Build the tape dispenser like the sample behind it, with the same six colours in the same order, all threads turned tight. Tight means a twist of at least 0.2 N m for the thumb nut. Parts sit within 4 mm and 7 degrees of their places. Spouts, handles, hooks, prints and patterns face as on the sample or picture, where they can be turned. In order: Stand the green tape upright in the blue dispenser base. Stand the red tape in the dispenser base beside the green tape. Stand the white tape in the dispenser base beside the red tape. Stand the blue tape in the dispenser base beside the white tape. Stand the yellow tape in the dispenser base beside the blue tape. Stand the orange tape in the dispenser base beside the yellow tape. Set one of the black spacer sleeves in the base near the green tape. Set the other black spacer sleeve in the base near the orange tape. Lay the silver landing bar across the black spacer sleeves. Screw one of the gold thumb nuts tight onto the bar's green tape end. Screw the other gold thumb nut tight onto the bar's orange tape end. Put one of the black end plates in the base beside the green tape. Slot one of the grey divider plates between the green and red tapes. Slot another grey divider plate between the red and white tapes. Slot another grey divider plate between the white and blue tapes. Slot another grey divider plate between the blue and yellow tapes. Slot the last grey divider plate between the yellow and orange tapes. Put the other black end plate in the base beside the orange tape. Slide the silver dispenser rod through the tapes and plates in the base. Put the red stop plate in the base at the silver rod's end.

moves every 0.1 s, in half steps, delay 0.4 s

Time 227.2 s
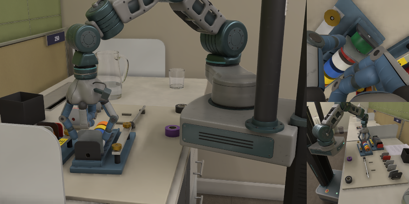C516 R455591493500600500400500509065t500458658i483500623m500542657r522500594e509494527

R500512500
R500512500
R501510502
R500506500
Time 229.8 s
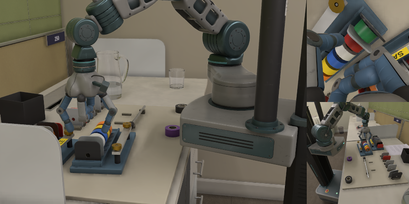C516 R452587500500600500400500510077t500455657i483500623m500550657r522500594e510493531

R463506598500506500500
R463504598501506502500e481518541
R465504597501506502500e481520541
R465504597500506500500e475522543
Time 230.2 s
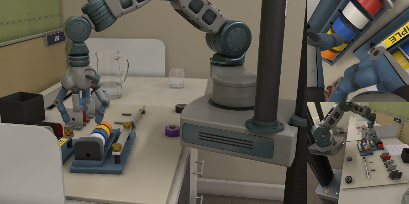C516 R444588521500600500401500514077t500455657i483500623m500550657r522500594e507493540

R463504598500506500500e472522542
R463506595501506502500e474524541
R467506587
R473504575501504502500
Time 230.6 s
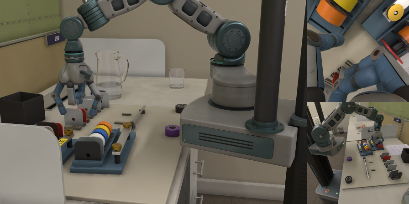C516 R437589541500600500402500518077t500455657i483500623m500550657r522500594e503497549

R480502552
R488500533
R494500515500502500500
hold
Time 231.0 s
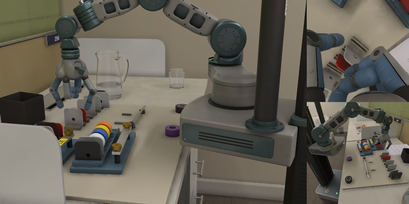C516 R429590561500600500402500522077t500455657i483500623m500550657r522500594e497502558

hold
hold
hold
Rt500499500
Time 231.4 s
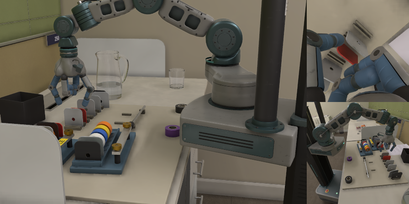C516 R426590570500600500403500524077t500455657i483500623m500550657r522500594e495504562

Rt500497500
Rt500496500
hold
hold
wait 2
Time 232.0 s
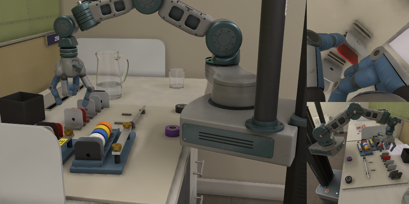C516 R426590570500600500403500524078t500454657i483500623m500550657r522500594e495504562

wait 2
R500518500
R500536500
R499542498
R499532498501500502500
R500522500
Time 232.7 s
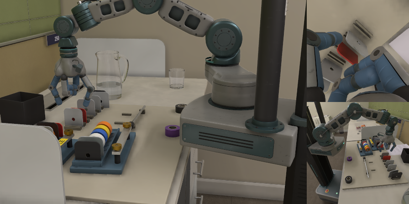C516 R426590570500600500403500524081t500451657i483500623m500550657r522500594e495504562

R501512502
hold
R500502500
hold
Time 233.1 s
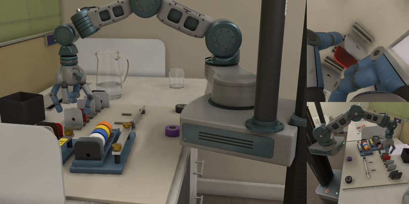C516 R426598569500600500403500524081t500451657i483500623m500550657r522500594e493507562

hold
Rt500508500m500491500
hold
hold
Rt500503500
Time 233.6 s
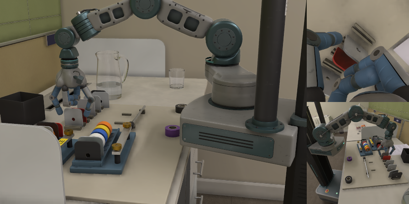C516 R426600570500600500403500524081t500451657i483500623m500550657r522500594e493507562

Rt500504500m500495500
Rt500506500m500492500
Rt500507500m500490499
Rt500508499m500488498
R500500500t500508498m500487496
Rt500508497
hold
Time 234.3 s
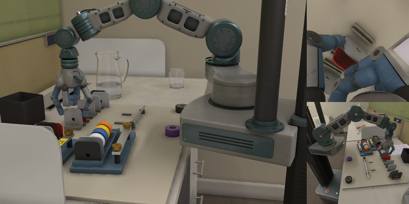C516 R426600570500600500403499524066t500458658i483500623m500543658r522500594e493507562

hold
R500476500
R500448497e516482498
R506420485500498500500
R515410468
R527432440500496500500
R537464417499494498500
